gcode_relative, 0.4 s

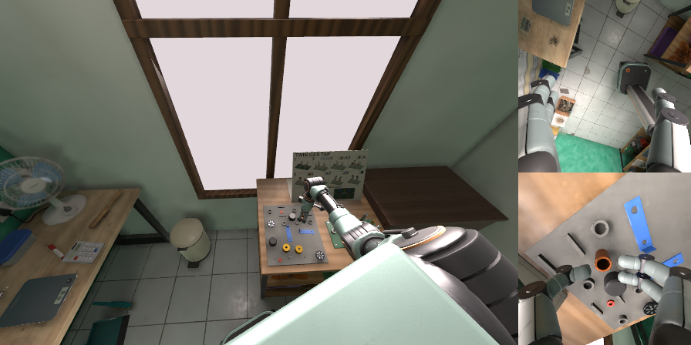R 447 -449 45, -5 6 -100, -61 79 8, 33, tips 0 -25 129, 12 24 130, -12 25 131. L 389 453 521, 1 -1 -100, 0 -100 1, 126, tips 0 75 145, 12 -74 147, -12 -74 147. Base. Head -26 46. Camera 126 -34 862, 63 -30 -72, -43 -90 0

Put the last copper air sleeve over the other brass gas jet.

T1 G91 G1 X0.5 Y0.5 Z-4.7 A0.1 B-0.3 C0.0 S32.7
T2 G91 G1 X0.0 Y0.1 Z-0.1
